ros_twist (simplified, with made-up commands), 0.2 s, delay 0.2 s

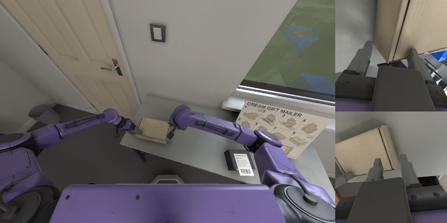R 429 -44 180, 27 12 -96, -34 -92 -21, 36. L 439 213 62, -12 -51 -85, -18 -83 52, 71. Base. Head 0 55. Camera 122 -1 770, 57 0 -82, 0 -100 0

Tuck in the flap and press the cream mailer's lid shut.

right_twist: {linear: {x: 0.000, y: 0.000, z: 0.000}, angular: {x: 0.00, y: 0.00, z: 0.00}}
right_gripper: {position: 0.036}
left_twist: {linear: {x: 0.000, y: 0.000, z: 0.000}, angular: {x: 0.00, y: 0.00, z: 0.00}}
left_gripper: {position: 0.071}
cmd_vel: {linear: {x: 0.000, y: 0.000}, angular: {z: 0.00}}
head: {pan: 0.00, tilt: 0.00}
